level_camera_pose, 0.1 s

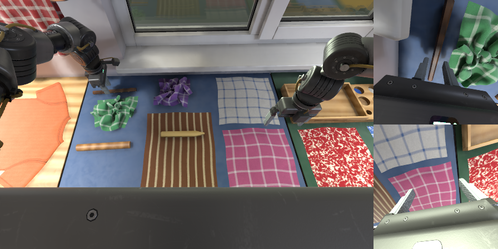R 345 576 316, 0 100 0, 100 0 0, 110. L -360 656 539, 0 100 5, 9 5 -99, 35. Base. Head 0 62. Camera 1476, 0 88 47, 100 0 0
R586644329500600500600500500110 L410664385500600505509505401035 B500500500 E500500

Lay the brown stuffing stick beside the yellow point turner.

L410669385500600505509505401035 E499500
